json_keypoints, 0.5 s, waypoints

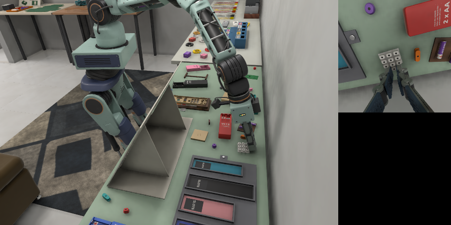R 605 -409 30, 30 -3 -95, 10 99 0, 11. Base. Camera 430 -1047 588, -13 82 -56, 99 11 -6
{"arm": {"points": [568.3, -404.9, 144.1, 603.0, -424.4, 29.9, 606.2, -393.6, 29.8]}, "base": [0.0, 0.0, 0.000]}

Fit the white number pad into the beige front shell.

{"arm": {"points": [568.3, -404.8, 154.1, 603.2, -422.9, 39.8, 606.0, -395.0, 39.7]}}
